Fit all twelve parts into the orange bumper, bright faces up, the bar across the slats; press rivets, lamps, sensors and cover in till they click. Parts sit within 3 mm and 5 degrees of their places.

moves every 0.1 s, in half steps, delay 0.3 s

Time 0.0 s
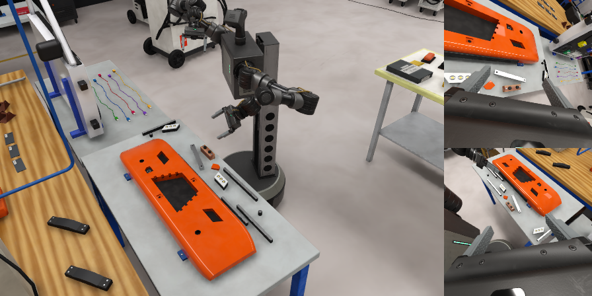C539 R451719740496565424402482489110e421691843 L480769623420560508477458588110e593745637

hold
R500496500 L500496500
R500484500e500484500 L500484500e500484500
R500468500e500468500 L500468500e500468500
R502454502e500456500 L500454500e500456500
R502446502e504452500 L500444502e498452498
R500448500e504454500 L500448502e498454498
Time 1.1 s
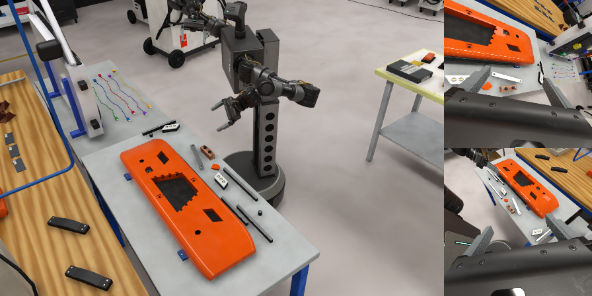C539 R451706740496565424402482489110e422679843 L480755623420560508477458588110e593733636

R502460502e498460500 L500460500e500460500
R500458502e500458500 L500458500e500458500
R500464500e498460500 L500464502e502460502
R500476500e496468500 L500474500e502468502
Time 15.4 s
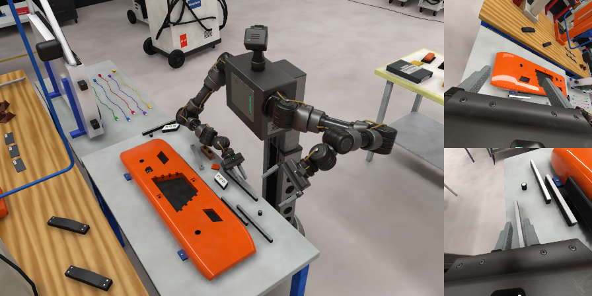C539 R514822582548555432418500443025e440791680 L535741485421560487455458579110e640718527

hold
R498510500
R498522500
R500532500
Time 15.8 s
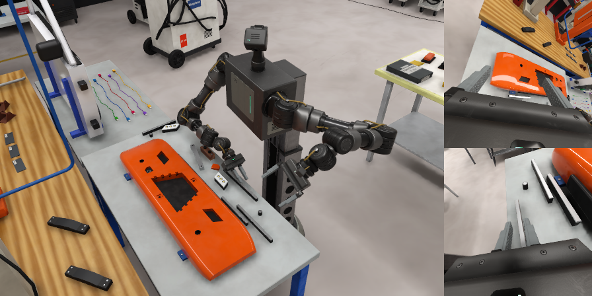C539 R514822583548554431418500443025e440791680 L535741485421560487455458579110e640718527

R500534500500500502500
R500530500
R500522500
R500512500
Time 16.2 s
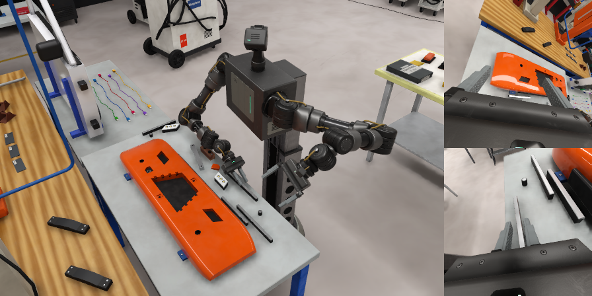C539 R514827582548554431418500443025e442793682 L535741485421560487455458579110e640718527

hold
hold
hold
R500500500500500500475 L496510508500506498460
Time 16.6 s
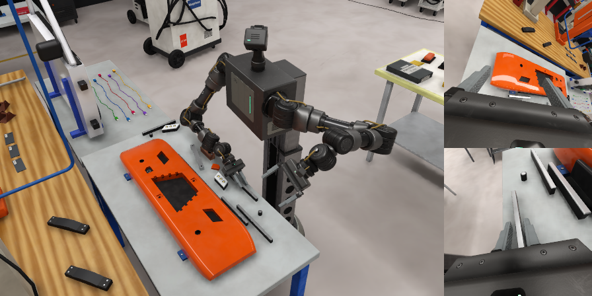C539 R514831582548555431418499443025e444794683 L535741485421560487455458579110e640718527

L490520518498512496460
L482534528496520494460
R500498500 L478544536496524492460
L472556546496532490460
R500494500 L468562552494536488460
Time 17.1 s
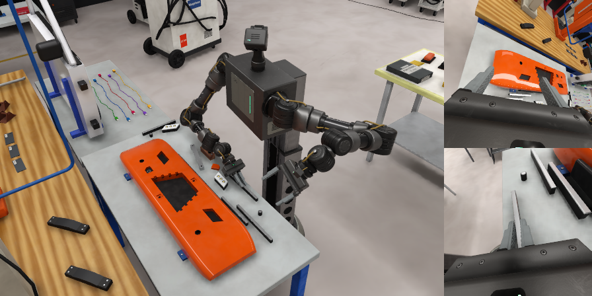C539 R514831582548555431418499443011e444794683 L533745488421561492461460583082e639718526

R500488500 L466568556492540488466
R498480500 L466568556492538488500
R498472500 L468568556492538488500e458502446
R498462500 L468568558490540490500e452506444
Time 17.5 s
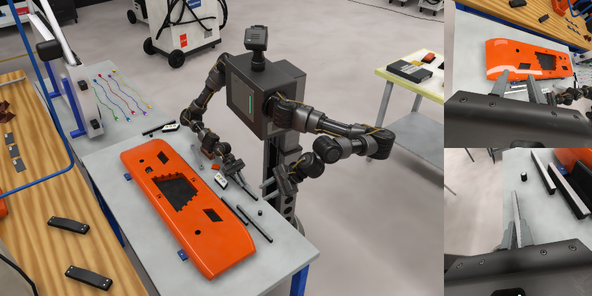C539 R514830582548555431418499443011e444794683 L527756497426567506477466591031e636717521

R488454496 L468570558490540490500
R474450492 L466570558488538490500
R454454486 L466570558488538492500
R438460482 L466570558488540492500
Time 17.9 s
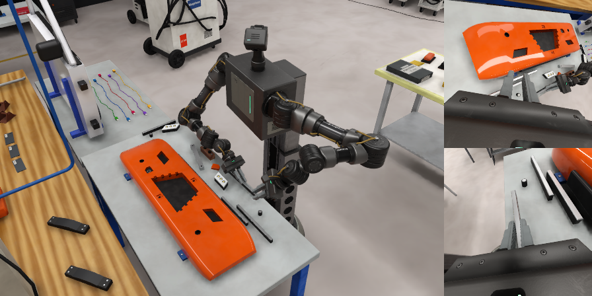C539 R513822582548555431418499443011e440791680 L519772510436574523504474596019e625717507

R420468475 L468570558488538492500
R408474469 L468570558486538494500
R398476465 L470572560486538494500
R396478467 L470570560486538496500
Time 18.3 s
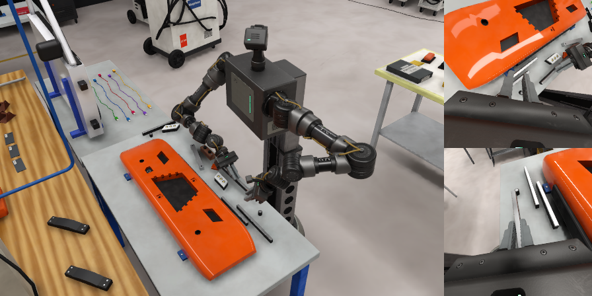C539 R501814578548555431418499443011e431782677 L512787522449580532529481594019e608717493

R396478467500502500500 L468570558486538496500
R396478467 L468572560484538498500
R394478467 L468572560484538498500
R396478467 L470570558484538500500
